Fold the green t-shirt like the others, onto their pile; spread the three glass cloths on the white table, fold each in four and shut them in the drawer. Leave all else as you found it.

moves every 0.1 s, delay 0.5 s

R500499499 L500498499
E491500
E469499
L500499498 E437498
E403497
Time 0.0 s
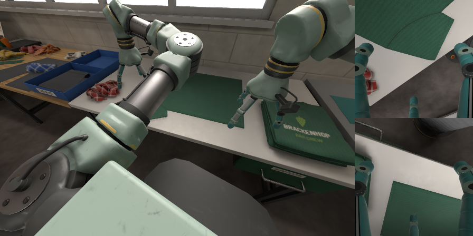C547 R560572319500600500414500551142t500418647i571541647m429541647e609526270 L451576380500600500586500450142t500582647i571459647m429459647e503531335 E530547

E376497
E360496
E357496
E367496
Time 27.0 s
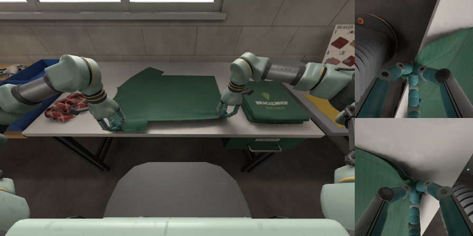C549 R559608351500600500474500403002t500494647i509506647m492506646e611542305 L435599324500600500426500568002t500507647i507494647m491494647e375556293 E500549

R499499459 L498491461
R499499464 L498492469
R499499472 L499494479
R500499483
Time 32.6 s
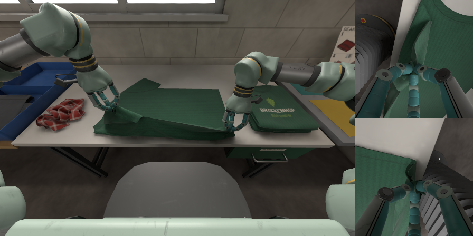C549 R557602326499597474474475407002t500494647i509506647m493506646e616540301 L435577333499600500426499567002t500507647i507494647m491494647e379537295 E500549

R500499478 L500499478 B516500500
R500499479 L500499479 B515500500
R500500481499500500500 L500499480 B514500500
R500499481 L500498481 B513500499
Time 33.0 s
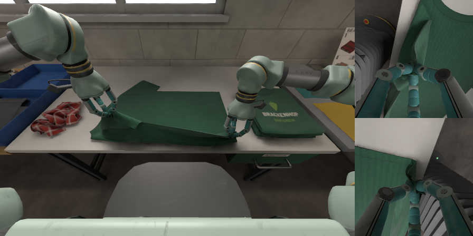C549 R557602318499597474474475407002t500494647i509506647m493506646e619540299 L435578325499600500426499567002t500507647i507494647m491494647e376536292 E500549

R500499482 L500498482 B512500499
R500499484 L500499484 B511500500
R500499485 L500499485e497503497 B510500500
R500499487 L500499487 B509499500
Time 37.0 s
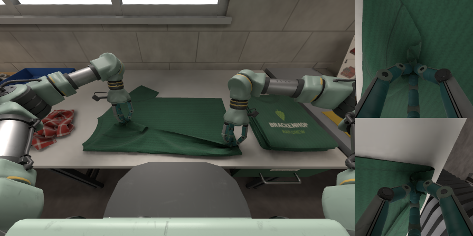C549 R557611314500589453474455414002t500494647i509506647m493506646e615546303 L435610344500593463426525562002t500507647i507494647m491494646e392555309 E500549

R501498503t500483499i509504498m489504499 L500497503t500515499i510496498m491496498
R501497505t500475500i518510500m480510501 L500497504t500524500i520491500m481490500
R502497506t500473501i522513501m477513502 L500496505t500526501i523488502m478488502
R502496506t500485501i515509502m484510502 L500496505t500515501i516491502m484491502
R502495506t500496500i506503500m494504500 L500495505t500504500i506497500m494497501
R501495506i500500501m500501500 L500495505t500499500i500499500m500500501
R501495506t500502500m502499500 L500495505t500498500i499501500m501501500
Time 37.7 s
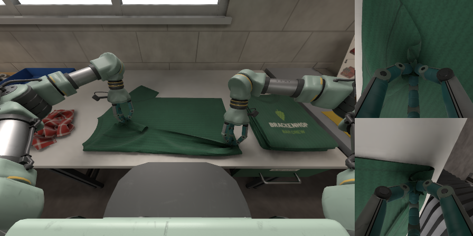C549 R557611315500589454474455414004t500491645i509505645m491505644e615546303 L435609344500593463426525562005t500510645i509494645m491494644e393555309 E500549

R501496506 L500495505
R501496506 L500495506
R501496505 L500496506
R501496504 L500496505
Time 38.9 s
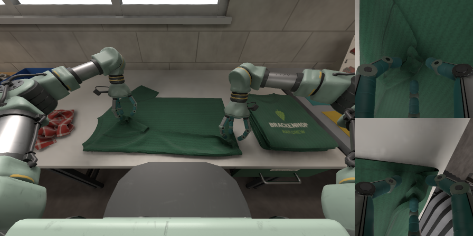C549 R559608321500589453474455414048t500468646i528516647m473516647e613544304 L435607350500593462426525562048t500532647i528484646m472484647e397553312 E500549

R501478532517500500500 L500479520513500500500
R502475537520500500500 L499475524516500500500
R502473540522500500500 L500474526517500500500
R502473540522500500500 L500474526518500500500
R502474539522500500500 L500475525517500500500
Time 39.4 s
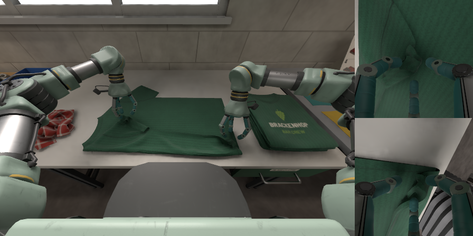C549 R559607324500590457474459413048t500468646i528516647m473516647e612542304 L435605352500594466426523563048t500532647i528484646m472484647e397552312 E500549

R501477534519500500500 L500478522515500500500
R501482526515500500500 L499482517512500500500
R500488516 L500488510
hold
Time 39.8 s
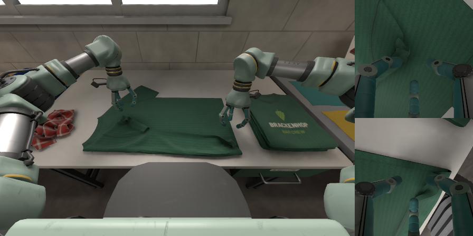C549 R559601335500597475474476406048t500468646i528516647m473516647e612538303 L435599359500598480426514566048t500532647i528484646m472484647e397550312 E500549

R500497502502500500500
R500498500
hold
hold
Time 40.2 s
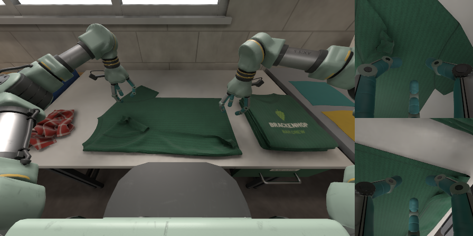C549 R560593347500600496474496403048t500468646i528516647m473516647e613534302 L435592367500600497426502567048t500532647i528484646m472484647e397549312 E500549

R499501491t500508500i492496499m507496500 L500501491
R498503481t500511500i489494499m510494500 L500504482
R497506467t500511500i490494500m510494500 L501507470
R496508457t500507497i489494496m510494496 L501509460
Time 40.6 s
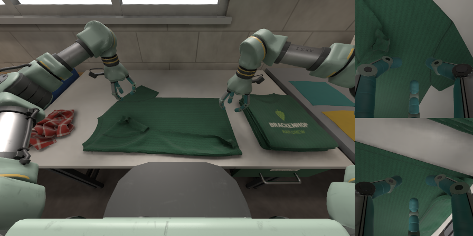C549 R560592349500600500474500403048t500468646i528516647m473516647e613533302 L435591369500600500426500567048t500532647i528484646m472484647e397549312 E500549

R496510450t500502500i498499500m502499500 L501511454
R495511448t500509497i489494495m511494495 L501512452
R495511448t500519491i478487486m522487486 L502514451
R495512448t500501500i499499500m502499500 L502514451
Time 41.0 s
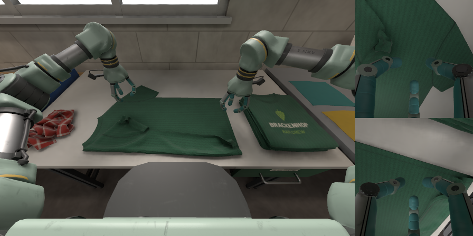C549 R559593345500600500474500403029t500478646i519511646m481511647e615534300 L435592365500600500426500567048t500532647i528484646m472484647e394549309 E500549

R496514448t500492504i510506505m491505505 L502516451
R496517449m490507506 L502518452
R496522455 L502525455
R496528462e504516498 L503530460
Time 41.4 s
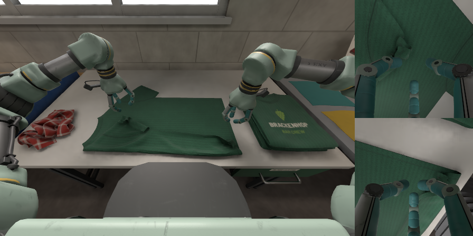C549 R558596331500600501474501403012t500485644i511507644m489507644e619536297 L435595352500600501426499567048t500532647i528484646m472484647e387550305 E500549

R497529473 L502531471
R498526483 L502527481
R499517491 L501518489
hold
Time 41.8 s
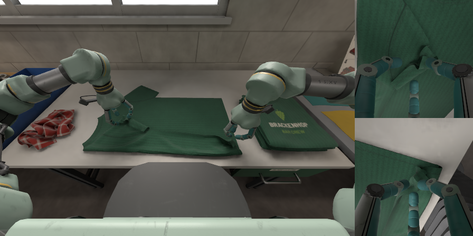C549 R557601315500600501474501403019t500482646i515509646m485508646e623540294 L436601337500600500426500567048t500532647i528484646m472484647e380553298 E500549

hold
hold
hold
hold
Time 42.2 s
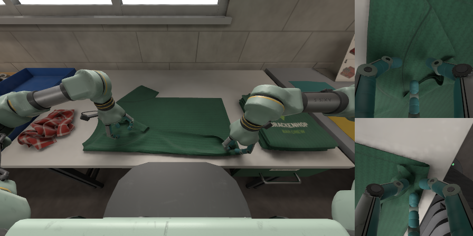C549 R556611307500600500474500403022t500481646i517510646m484509647e624546293 L437611328500600500426500567048t500532647i528484646m472484647e376559293 E500549

R501499501 L501499505
R502500502 L502499511
R503500506 L503499519
R504501508 L505500525
R505501511 L505500530
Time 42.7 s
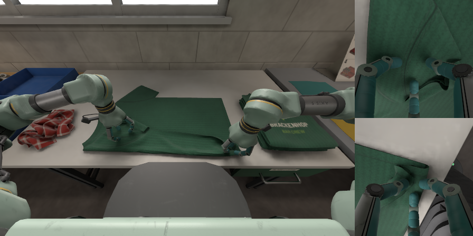C549 R556612306500600500474500403022t500481646i517510646m484509647e624546293 L437612327500600500426500567048t500532647i528484646m472484647e376560293 E500549

R506501513 L506500532
R506501514 L506500532
R506500515 L506499532
R506500516 L506499532
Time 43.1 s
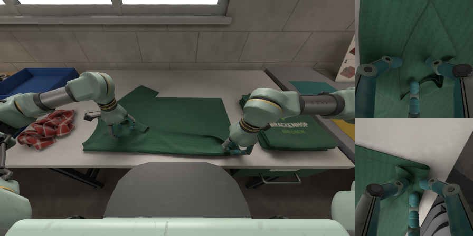C549 R556612308500600500474500403022t500481646i516510646m484509647e624546293 L437612331500600500426500567048t500532647i528484646m472484647e377560295 E500549

R507500518 L506499532
R507501519i500499501 L507500531
R508501521 L507500531
R509500523 L506500531
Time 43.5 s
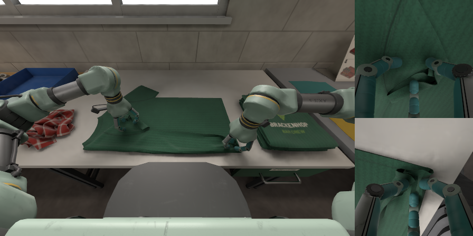C549 R558613312500600500474500403022t500481646i516510646m484509647e625546292 L439613341500600499426501567048t500532647i528484646m472484647e382561300 E500549

R509500525 L506499532
R510500526 L506499532
R510500527i501500500 L507499531
R509500524 L506499526
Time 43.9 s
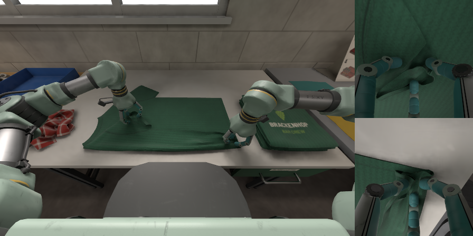C549 R561613319500600500474500403022t500481646i516510647m484509647e625546292 L441613353500600499426501567048t500532647i528484647m472484647e390561306 E500549

R508500519 L505499520
R505500512
Ri501499500 L501499505
Rt500499501
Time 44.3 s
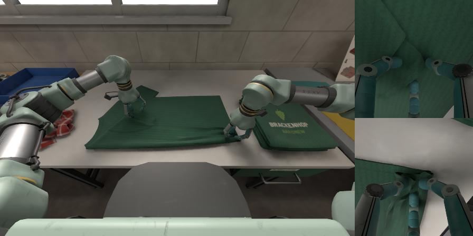C549 R563613326500600500474500403021t500481646i516510647m484509647e625546293 L443613363500600499426501567048t500532647i528484647m472484647e395562310 E500549

hold
hold
Ri501500500
R499497502t500493500i507503500m495503500 L500496500t500495500i496502500m504502500
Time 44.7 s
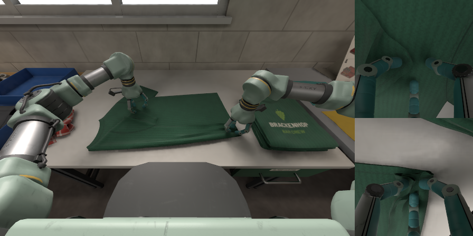C549 R565614332500600500474500403022t500481646i516510647m484509647e624546293 L445613369500600499426500567048t500532647i528484647m472484647e401562314 E500549

R499493507t500492500 L499492503
R498486515t500492500i507503500 L498486508t500495500i496502500m504502500
R498479523t500497500i505502500m498501500 L497479512t500496500i496502500m504502500
R497474528t500501500i501501500 L496474515t500496499i495503498m505503498
R496471531i498500500 L496471516t500486494i482510491m518510491
R496471532t500506498i492496498m508495497 L496471517t500496499i495503499m505503499
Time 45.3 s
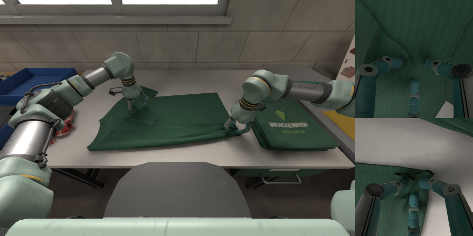C549 R566613333500600500474500403027t500478647i519510646m482511646e624546294 L445613370500600500426500567044t500529647i527485647m473485647e401562314 E500549

R496470533t500513495i483491493m517490492 L496471517t500490496i487507494m513507494
R497473530t500500501i500500501m499501500 L497473516t500507504i508495505m492495505
R497477525t500496502m493504503 L497477513t500507503
R498484517 L498483508
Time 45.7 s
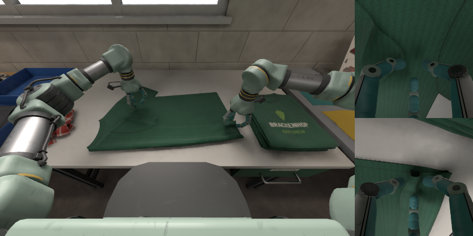C549 R565607340500600500474500403036t500474647i524513646m479512647e621543296 L444607374500600500426500567032t500524646i521488646m479488645e404558315 E500549

R499490509
Ri501501500
hold
hold
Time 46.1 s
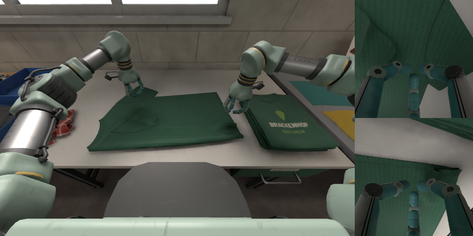C549 R564599351500600500474500403019t500480645i515509644m487508644e615538301 L443598379500600500426500567018t500519645i514492644m486492644e409552318 E500549

hold
hold
R499500507501501499500 L498500506502502501500
R498501516503503499500 L497501513504504503500
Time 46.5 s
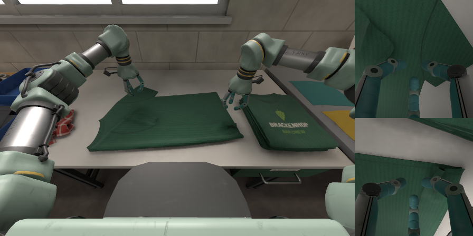C549 R564596354500600500474500403032t500476647i521512647m479512647e612535303 L442595381500600500426500567032t500524647i521488647m480488647e411550319 E500549

R498503529504506498500 L495502524507507505500
R497504539506508497500 L494503533510510506500
R497505546507509496500 L493504538512512507500
R497505548508510496500 L492505540513513508500
R497505549509510496500 L491506540514513508500
R496505548509511496500 L492506540514514509500
R496506546509511495500 L492505539515515509500
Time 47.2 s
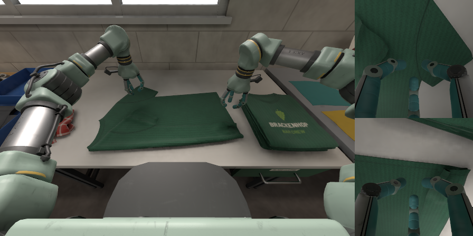C549 R563596359501600502472502404032t500476647i521512647m479512647e610536305 L441596385498600503428496570032t500524647i521488647m480488647e414551320 E500549

R496506543509512495500 L493505536515515509500
R497507539510511495500 L493505532515515509500
R497506535510511496500 L494506528516515509500
R498506529510511496500 L495506523516515509500
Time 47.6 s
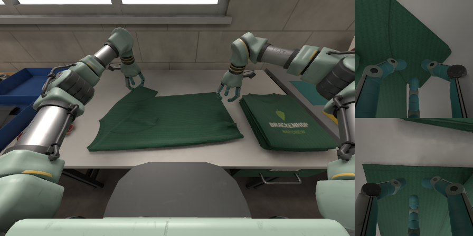C549 R563598374506599509462511408032t500476647i521512647m479512647e601537311 L439598398491598517439482577032t500524647i521488647m480488647e422552322 E500549

R498507524509511496500 L496508519515514509500
R499512524507509496500 L496512518512512507500
R499518525505506497500 L497518519508508505500
R499522522 L497521516
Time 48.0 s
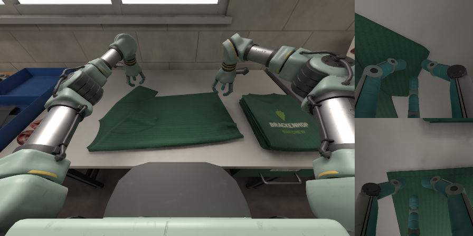C549 R562601390512598517451521415032t500476647i521512647m479512647e590540317 L436600411486593533455464582032t500524647i521488647m480488647e427554323 E500549

R500521516 L499521512
R501515507 L499515505
hold
L500501497501500500500
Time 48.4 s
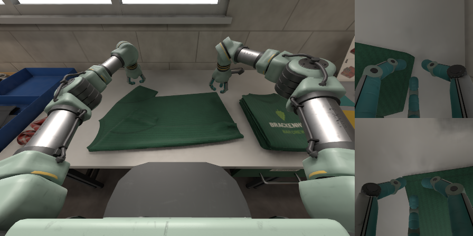C549 R561603399519595525443531424032t500476647i521512647m479512647e582543321 L435603420484585550472448581032t500524647i521488647m480488647e424559323 E500549

hold
hold
hold
L500498496
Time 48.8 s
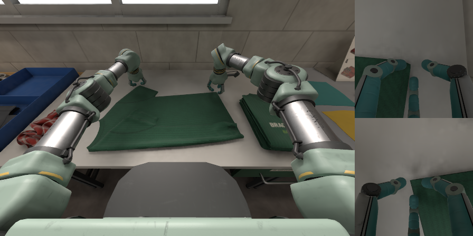C549 R561611406521594526442534426032t500476647i521512647m479512647e573549323 L434610425484583553476445580032t500524647i521488647m480488647e430561323 E500549

hold
hold
hold
R499501499 L500501492
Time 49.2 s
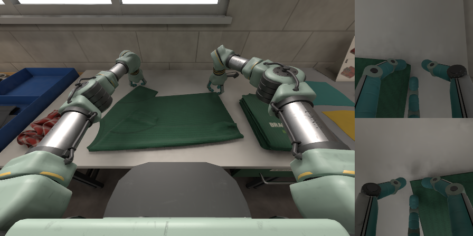C549 R561611406521594527442534426032t500476647i521512647m479512647e573549324 L434611426484583554476444579032t500524647i521488647m480488647e431561324 E500549

R499505501 L500505488
R498507501 L500507487
R498507500 L499507491
R499505499 L500505494
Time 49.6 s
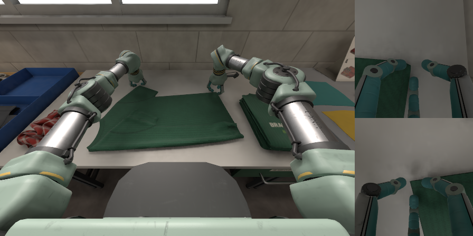C549 R561611406521594527442534426032t500476647i521512647m479512647e573549324 L434611426484583554476444579032t500524647i521488647m480488647e430561324 E500549

R501504498 L500503496
L501501497
hold
hold
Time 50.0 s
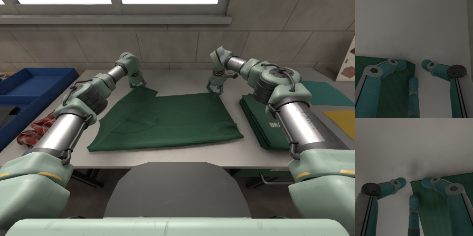C549 R561613407521594526441534426032t500476647i521512647m479512647e572550324 L434613423484583554476444579032t500524647i521488647m480488647e426563323 E500549

Ri501501501 Lm499499500
hold
Rm499501500 Li501498500m499498500
R500501497t500506500i497499501m504498500 Lt500495500i496502500m504501500
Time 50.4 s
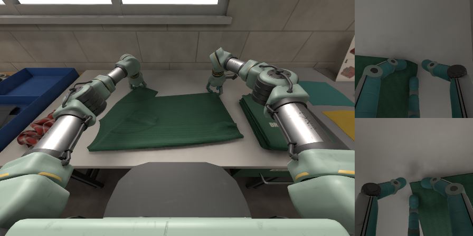C549 R561614407521594527442534426031t500476647i520511646m479512647e571552324 L434614423484583554476444579031t500524647i521489647m479489647e425565323 E500549

L501500497
R500501496t500506499i496499500m504498500 Lt500495500
R500501496t500506499i496499500m504498500 L500500496t500495500i496502500m504502500
Rt500505500i496499500m504498500 L500500496t500495500i496502500
R499501496i497499501 L500500496t500495500i496502500m503501501
Rt500504501i497499501m504499501 L501500496t500495500i496502500m503501501
